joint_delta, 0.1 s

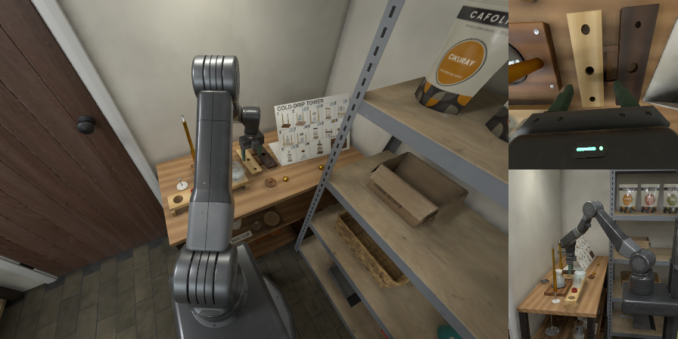R joints 28 58 68 1 54 -31, 559 -334 788, -1 2 -100, 5 -100 -2, 76. Torso joints 417. Base. Camera -96 -36 1458, 61 -29 -73, -43 -90 0

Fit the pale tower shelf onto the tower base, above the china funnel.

R499506500500494500500 B500500500
